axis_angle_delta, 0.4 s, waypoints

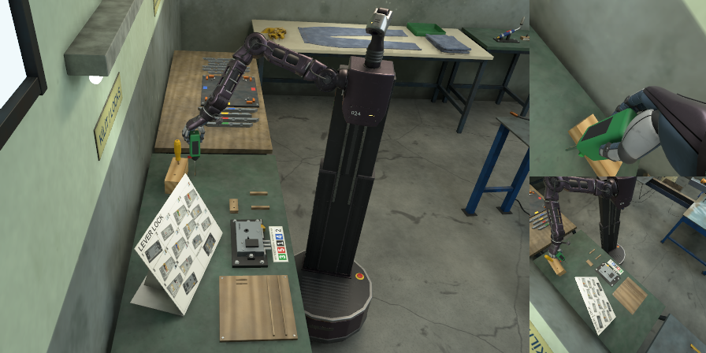R 212 -666 262, -6 -4 -100, 41 -91 1, 36, tips 12 14 105, 18 62 106, 3 63 106, -11 63 101, -23 58 92. Base. Camera 1797 -161 1270, -81 -10 -58, -17 98 7

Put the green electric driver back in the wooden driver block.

position: -0.8 -8.8 -0.7; rotation: -0.02 0.03 -1.00 12.4; gripper: 2.1; thumb: 0.0 3.3 -1.1; index: -0.1 -1.8 -0.5; middle: 0.1 -1.1 -0.4; ring: 0.0 -0.5 0.0; little: 0.0 0.0 0.0
base: 0.0 0.0 0.0
